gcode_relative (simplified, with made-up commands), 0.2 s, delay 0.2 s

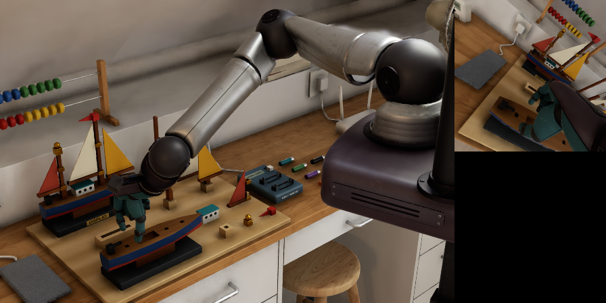R 561 159 111, 2 6 -100, 95 -30 0, 26, tips 15 19 124, 15 75 126, 6 44 74, -10 40 66, -21 39 59. Base. Camera -260 1064 891, 48 -75 -45, -84 -54 -1

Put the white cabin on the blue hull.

G91 G1 X-4.5 Y-44.7 Z0.8 A2.4 B-0.4 C0.4 S25.7
